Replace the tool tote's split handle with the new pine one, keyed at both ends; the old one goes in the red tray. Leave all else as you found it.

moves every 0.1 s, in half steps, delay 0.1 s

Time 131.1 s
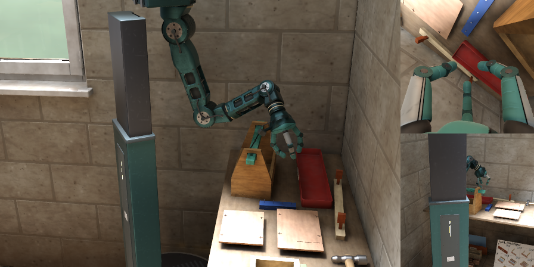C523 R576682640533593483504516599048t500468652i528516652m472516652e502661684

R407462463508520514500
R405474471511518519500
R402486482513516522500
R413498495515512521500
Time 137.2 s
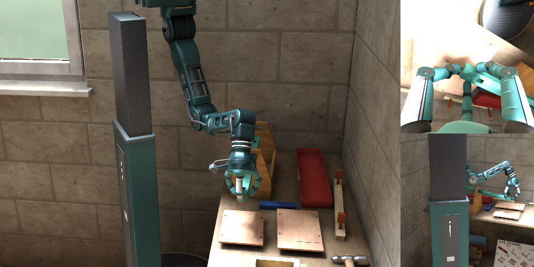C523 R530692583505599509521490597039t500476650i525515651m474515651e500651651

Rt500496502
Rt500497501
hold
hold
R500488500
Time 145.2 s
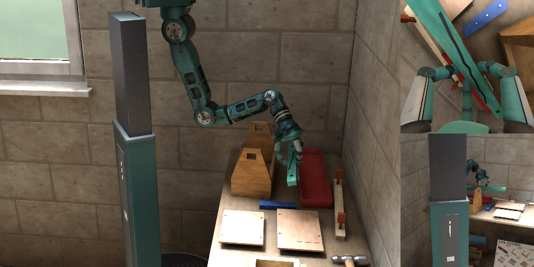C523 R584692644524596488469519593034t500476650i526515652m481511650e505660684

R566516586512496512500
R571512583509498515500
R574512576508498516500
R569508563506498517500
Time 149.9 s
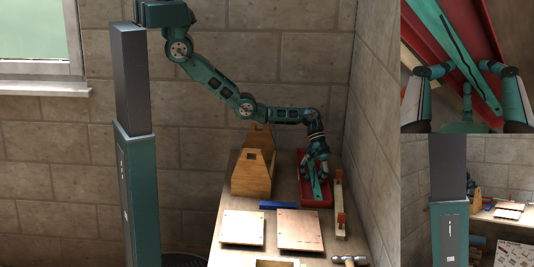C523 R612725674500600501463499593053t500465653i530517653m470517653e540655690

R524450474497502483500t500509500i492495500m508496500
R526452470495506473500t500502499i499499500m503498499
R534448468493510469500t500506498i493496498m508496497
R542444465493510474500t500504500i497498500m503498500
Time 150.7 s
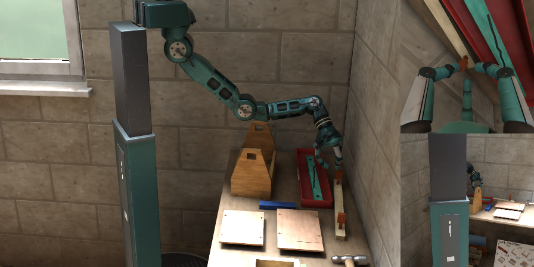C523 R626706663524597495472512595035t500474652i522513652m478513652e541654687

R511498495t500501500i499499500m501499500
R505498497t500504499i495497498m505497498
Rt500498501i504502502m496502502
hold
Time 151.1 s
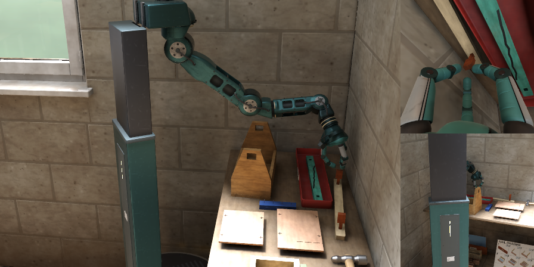C523 R629705661524597494473512595025t500478651i517510651m483510651e545650686

hold
R500512500500498500500
R500524500498496501500
R497532499498496501500
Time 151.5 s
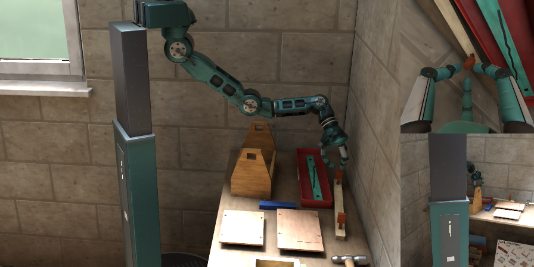C523 R629705661524597494473512595030t500477652i520512652m480512652e545650686

R500532500
R500528500
R500516500
R500506500
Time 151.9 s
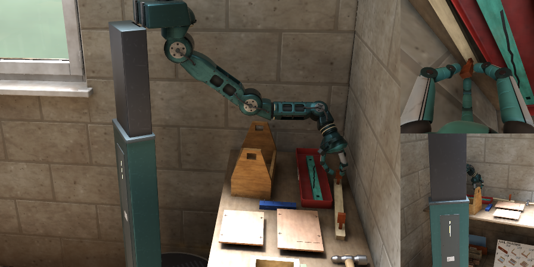C523 R629712661524597494471513595030t500477652i520512653m480512653e545649686

hold
hold
Rt500502500i497499500m503498500
Rt500504500i496497500m505497500
hold
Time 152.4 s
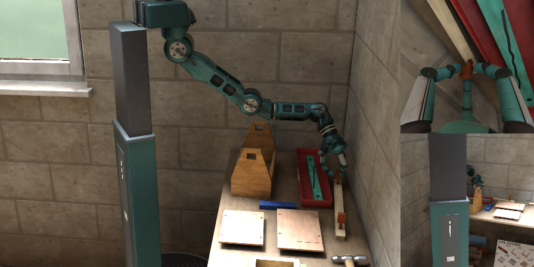C523 R629713661524597494471513595030t500477652i520512653m480512653e545649686

Rt500504501i495497500m505497500
Rt500504501i495497500m505497500
Rt500505500i495497500m505497500
Rt500506500i497499500m500500499
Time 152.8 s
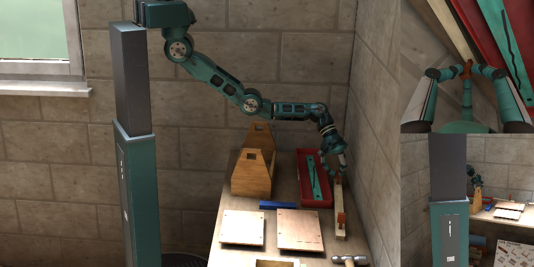C523 R629713661524597494471513595018t500482653i515508653m485509653e545649686

Rt500506499i500500499
Rt500505497i493496496m508495496
Rt500508495i487493492m516491492
Rt500511493i482490489m521488488
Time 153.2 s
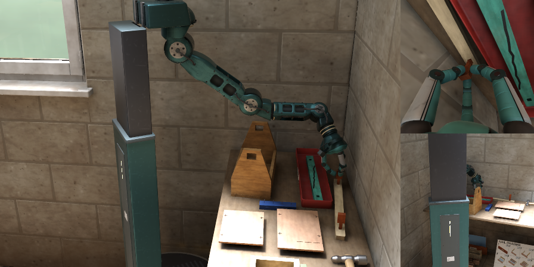C523 R629713661524597494471513595014t500487653i513508652m485509653e545649686

R500496500i484491491m519489489
R500492500i485492492m518490490
R500490500i486493492
R500488500i486493492
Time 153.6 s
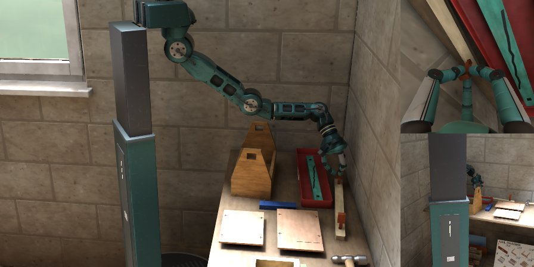C523 R629713661524597494471513595010t500486652i511506651m488507652e545649686

R500486500
R500486500
R500484500
R498486501
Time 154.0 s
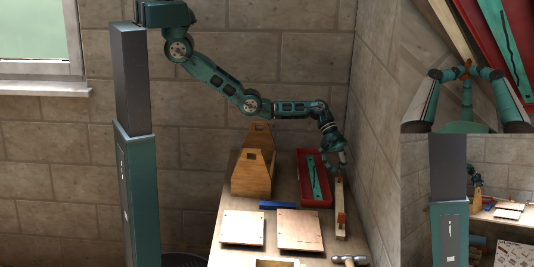C523 R629710661524597494471513595010t500486652i511506652m488507652e545650686

R498486501i485493492
R500486500i485493492
R500486500i485493492
R500490500i486493492
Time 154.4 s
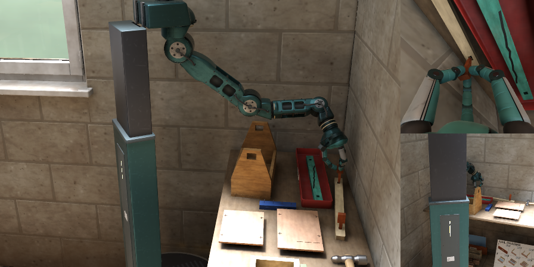C523 R629707661524597494471513595010t500486652i510506652m488507652e544650686

Ri486494492m518489489
R500498500i486494492
Ri486494492
Ri486494492
R498500501i486494492
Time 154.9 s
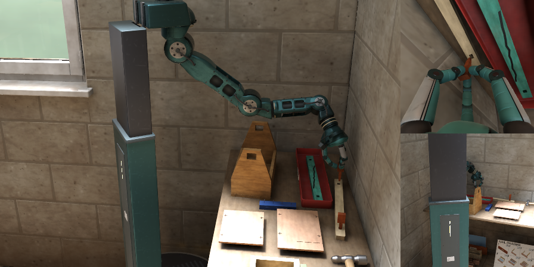C523 R629706661524597494471513595010t500486652i510506652m488507652e544650686

R496498512i486494492
R492496526501498497500i486494492m518489489
R483492550500496488500i486494492m518489489
R475488574500496481500i486494492m518489489
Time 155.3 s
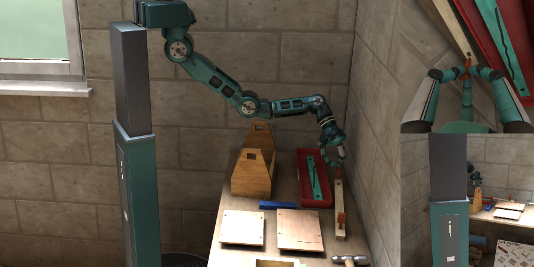C523 R628705665526596495470513595010t500486652i510506652m488507652e543652687

R466486591501494478500i486494492m518489489
R464484599505492481500i486494492m518489489
R463490602504490488500t499511494i485495492m518489489
R466498602505490497500t499511494i485495492m518489489
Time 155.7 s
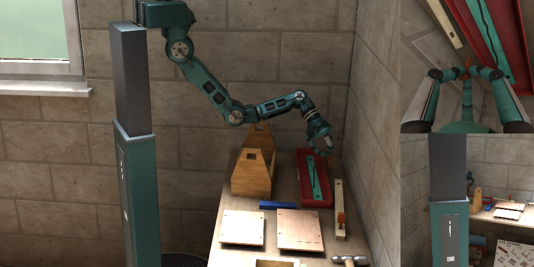C523 R623702681538592497468516593010t500486652i510506652m488507652e530664695

R469508603504490507500t499511494i485495492m518489489
R472512601502490515500t499511494i485495492m518489489
R479512588500494519500t499511494i485495492m518489489
R484510570498496520500t499511494i485495492m518488489
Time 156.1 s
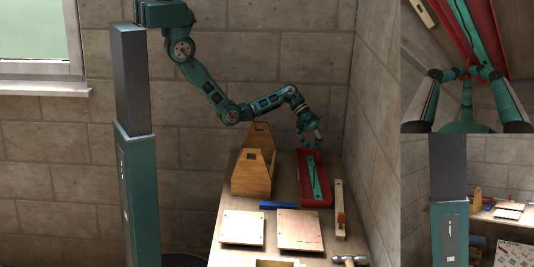C523 R615704705534594502461513591010t500486652i510506652m488507652e526666702

R490506546498498515500t499511494i485495492m518488489
R493504527497498511500t499511495i485495492m518488489
R496502512498500508500t499511494i486495492m518488489
R500500507t499512494i486495492m518488489
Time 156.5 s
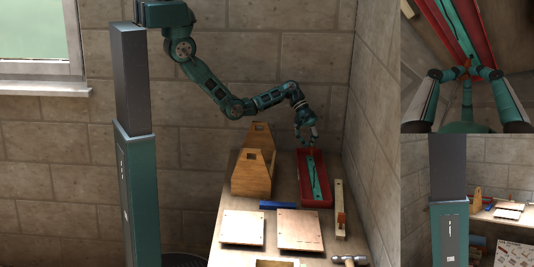C523 R613705714525597500458511590010t500486652i510506652m488507652e529663708

Rt499512494i486495492m518488489
Rt499512495i486495493m517488489
Rt499512495i486495493m517488489
Rt499512494i486495492m518488488
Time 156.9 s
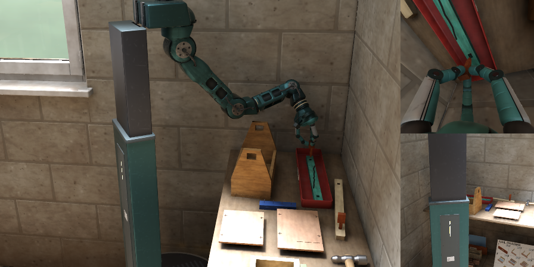C523 R613705714523597500458510590010t500486652i510506652m488507652e530661709

Rt499512494i486495492m517488489
R499506498500498500500t499512494i486495492m517488489
R501512497500496500500t499511494i486496493m517488489
R501516497500496500500t499511494i486496493m517488489
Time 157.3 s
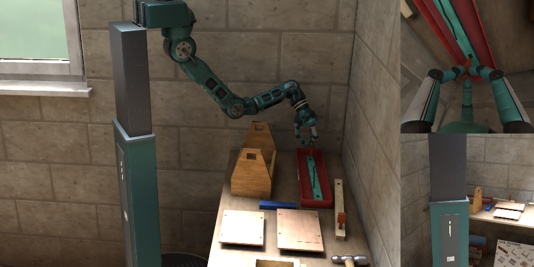C523 R613706714523597500458510590010t500486652i510506652m488507652e530662709

R499516498t499512494i486496493m517488489
R499516498500498500500t499512494i486496493m517488489
R500512500t499512494i486496493m517488489
R500508500t499511494i486496493m517488489
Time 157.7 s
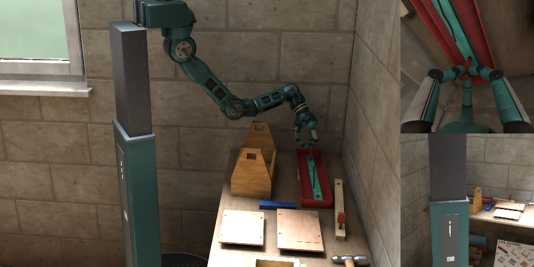C523 R613709714523597500456510589010t500486652i510506652m488507652e529662708

R500504500t499511494i486496493m517488489
R500502500t499512494i486496493m517488489
Rt499512494i486496493m517488489
Rt499511494i486496493m517488489
Rt499511494i486496493m517488489
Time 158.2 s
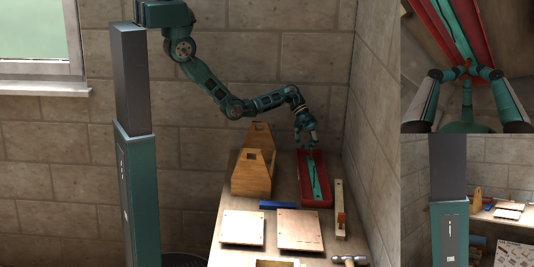C523 R613710714523597500456510589010t500486652i510506652m488507652e529663708

Rt499511494i486496493m517488489
R501506502t499512494i487496493m517488488
R501512502499502498500t499512494i487497493m518488488
R500514500t499511494i487497493m517488489
R498512501497502499500t499509496i490497495m513491492
Rt500503499i496499499m505497498
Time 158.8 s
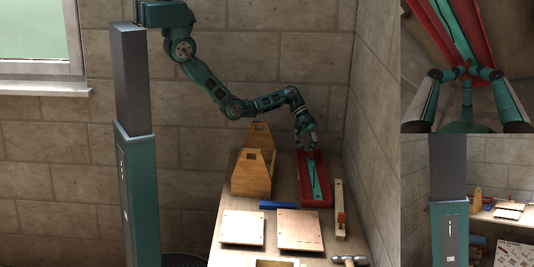C523 R613712714524597500457511589010t500486652i510506652m488507652e529663708

Rt500499500i501500500m499500500
Rt500499500i501501500
Rt500498500i502501500m499501500
Rt500498500i502501500m498501500
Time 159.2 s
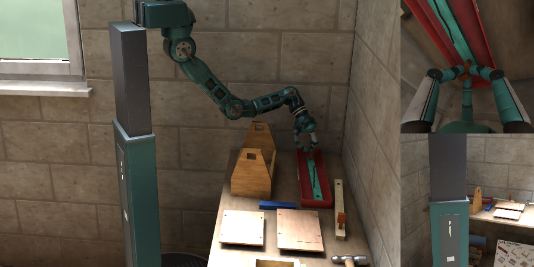C523 R613712714524597499457512590013t500485652i511506652m486508653e529663709

Rt500494499i506504500m495503499
Rt500494500i506504500
Rt500496500m496502500
hold
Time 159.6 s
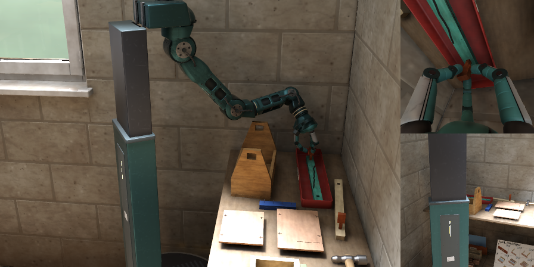C523 R613713714524597499457512590023t500479652i516509652m483510652e529663709

hold
Ri501501500
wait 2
R500488500
R501476497
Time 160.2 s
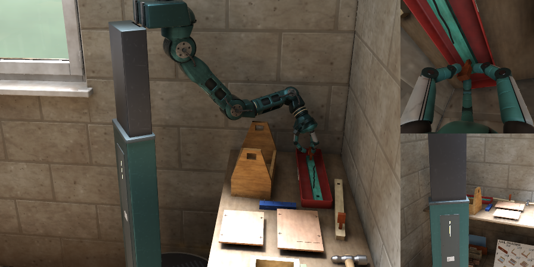C523 R613713714524597499457512590028t500478652i519511652m481511653e529663709

R503468477502500499500
R505466455502500496500
R505466427502502492500
R507466407502504487500t500497500i503502500m497502500
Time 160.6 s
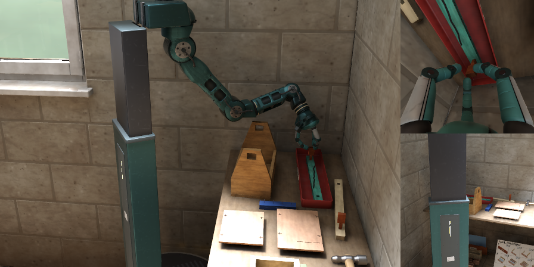C523 R614706708526597500457512590028t500478652i519511652m481511653e529663706

R506468398501504486500t500491500i508504500m492504500
R508468397498504485500t500487500i511506500m489506500
R509468399496506486500
R509470399494508490500
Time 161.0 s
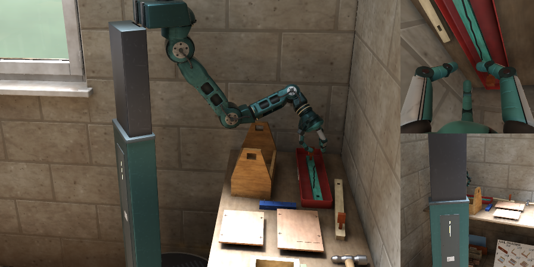C523 R615700689534594499461515591043t500470652i525515652m475515653e526667697

R510470398493508492500
R512468397492508495500
R512468397495508499500
R511470399494508501500
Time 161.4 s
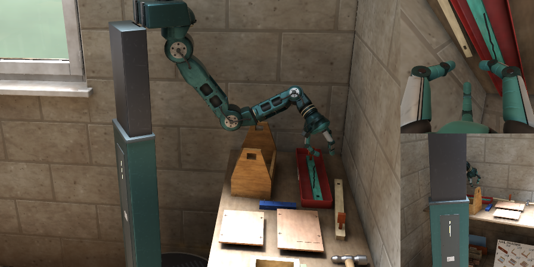C523 R618692665540592493468521592054t500465652i530518652m470518653e527667689

R511470399496508505500
R510470398497506511500
R509468396499506514500
R510468398503506517500
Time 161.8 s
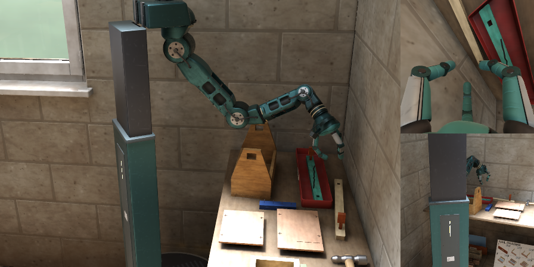C523 R620686644534593489471521593054t500465652i530518652m470518653e533661680

R510468398505506520500
R510468400507506524500
R507472416509504523500
R507478435510502520500
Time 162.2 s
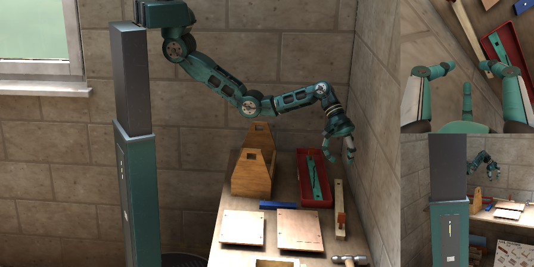C523 R622681625521597492472514595054t500465652i530518652m469518653e544645668

R505488457507502515500
R502492476503502510500
R499498491503500505500
R501498497
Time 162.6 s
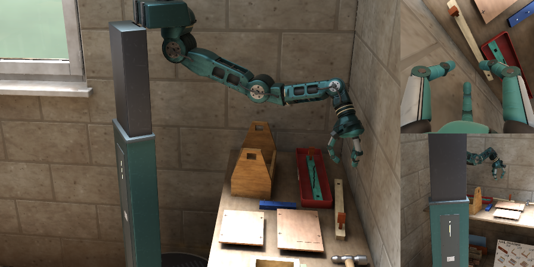C523 R622677615509600497472505596054t500465652i530518652m470518653e551628660

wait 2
R500500500
hold
R500500500
R500506500e502504499
R500518500e502516499
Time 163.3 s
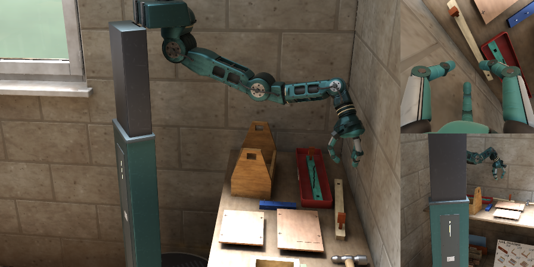C523 R622677615509600498472505596054t500465652i530518652m470518653e552626659

R500530500e500530500
R500542500e500538500
R500548500e500540500
R500546500e500540500
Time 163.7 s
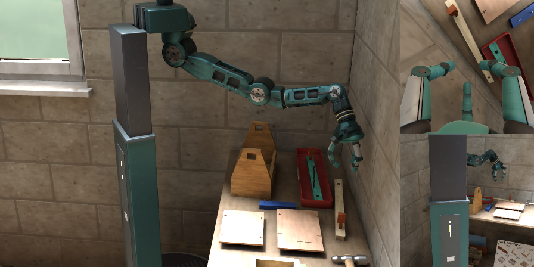C523 R622683615509600498472505596054t500465652i530518652m470518653e552631659

R500542500e500540500
R500536500e500538500
R500536500e500538500
R500538500e500540500
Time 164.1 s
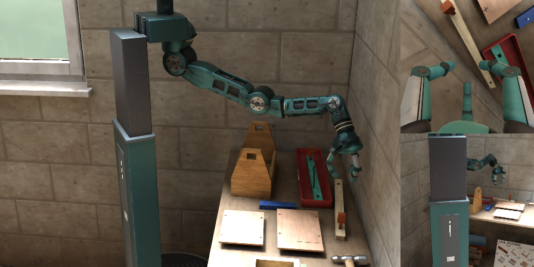C523 R622693614509600498472505596054t500465652i530518652m470518653e552640659

R500538500e500540500
R500540500e500540500
R500538500e500540500
R498540501e500540500
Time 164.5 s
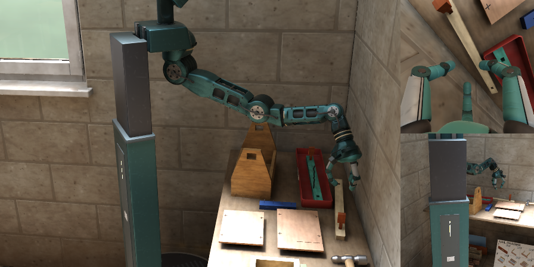C523 R622701614509600498472505596054t500465652i530518652m470518653e552648659

R498536501e500536500
R500532500e500532500
R500532500e502534499
R500536500e502536499
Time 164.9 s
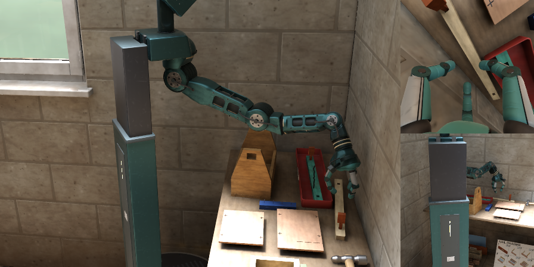C523 R622708614509600498472505596054t500465652i530518652m470518653e552656659

R500536500e502538499
R500536500e502538499
R500528500e502536499
R500518500e503528501
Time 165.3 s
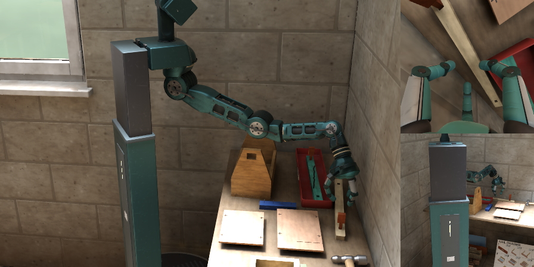C523 R622716614509600498472505596054t500465652i530518652m470518653e552663659

hold
hold
hold
hold
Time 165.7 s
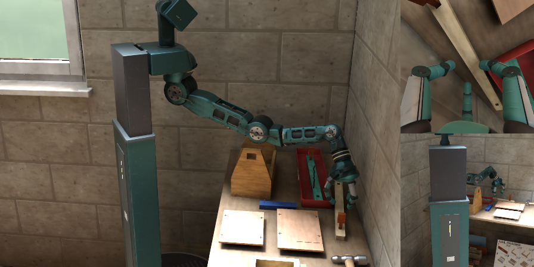C523 R622718614509600498472505596054t500465652i530518652m470518653e552667659

hold
R499508503
R498518504
R497528502
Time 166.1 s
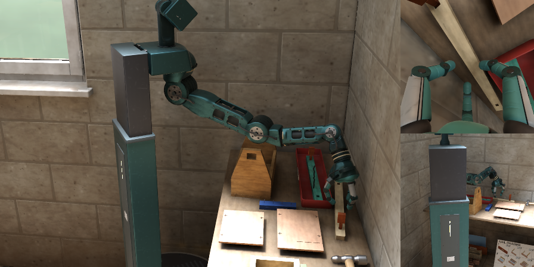C523 R622719614509600498472505596054t500465652i530518652m470518653e552667659

R497532502
R498532501
R500528500
R500520500
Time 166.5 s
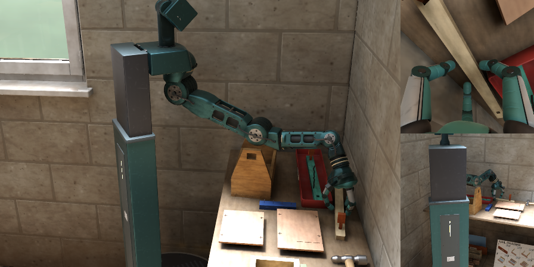C523 R622725615509600498472504596054t500465652i530518652m470518653e551669659

R500510500
R500504500
Ri500500501
hold
Rt500505501i496498501m505497500
Rt500510500i491495500m509495500
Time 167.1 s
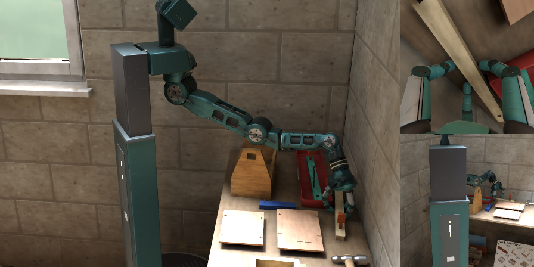C523 R622727615509600498472505596054t500465652i530517652m470518653e551669659

Rt500502499i496498499m504498499
Rt500506498i491495497m509495497
Rt500509497i487492495m512493495
Rt500510497i486492495m514492495
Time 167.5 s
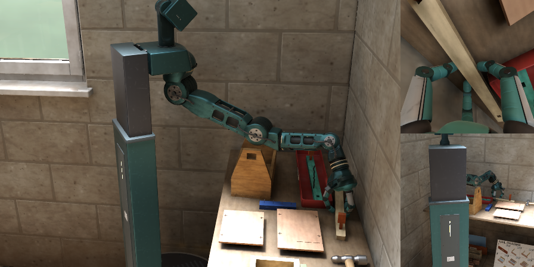C523 R622727615509600498472505596042t500470652i526515652m475514652e551669659

Rt500508497i486492495m512493495
R500502500i485491495
Rt500506498
hold
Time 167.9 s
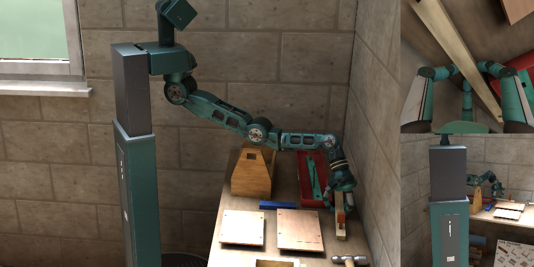C523 R622727615509600498472505596035t500476650i526515652m480512651e551669659

hold
hold
R500500500
R500494500e500494500
R500486500e500484500
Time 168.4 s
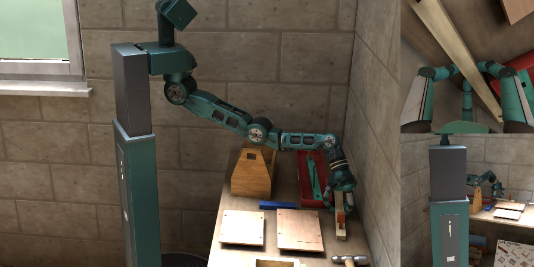C523 R622727615509600498472505596035t500476650i526515652m480512651e551669659

R500474500e500474500
R500464500e500466500
R500454500e500462500
R500448500e500460500
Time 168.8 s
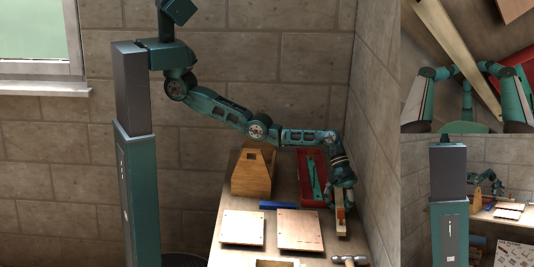C523 R622723615509600498472505596034t500477650i526515653m481511650e551664659

R500448500e500460500
R500452500e500460500
R498460501e500460500
R498458501e500456500
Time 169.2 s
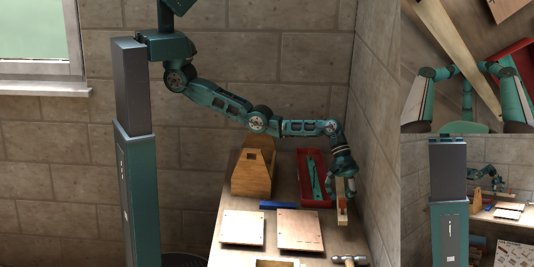C523 R622712615509600498472505596034t500477650i526515653m481511650e551656659

R498456501e500454500
R500454500e500452500
R500454500e500454500
R500452500e500456500
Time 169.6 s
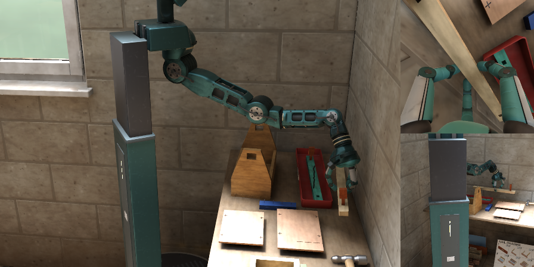C523 R622703615509600498472505596034t500477650i526515653m481511650e551647659

R500456500e500458500
R500458500e500458500
R500458500e500458500
R498458501e500458500
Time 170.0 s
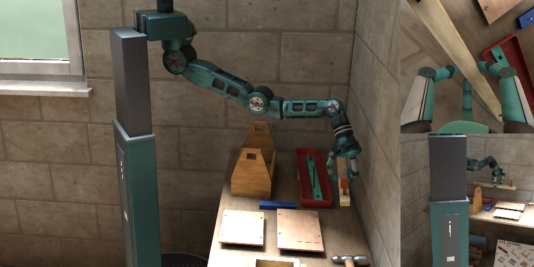C523 R622694615509600498472505596034t500477650i526515653m481511650e551638659

R498456501e500456500
R498454501e500454500
R500452500e500454500
R500456500e500456500
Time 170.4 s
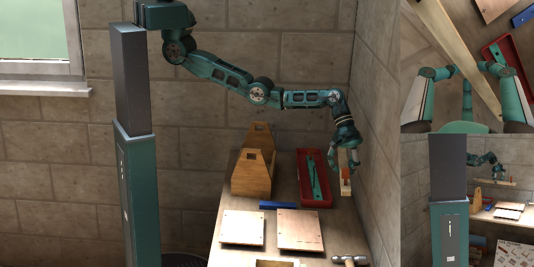C523 R622685615509600498472505596034t500477650i526515653m481511650e551629659

R500458500e500456500
R500458500e500456500
R500456500e500458500
R498458501e500460500
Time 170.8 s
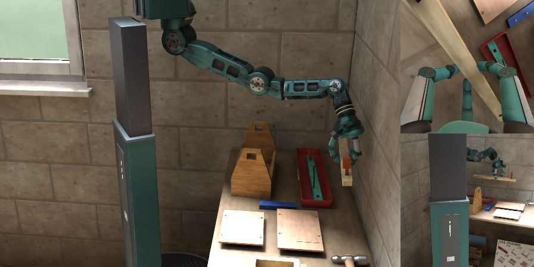C523 R622676615509600498472505596034t500477650i526515653m481511650e551620659

R498456501e500458500
R498458501e500456500
R500456500e500454500
R500454500e500454500
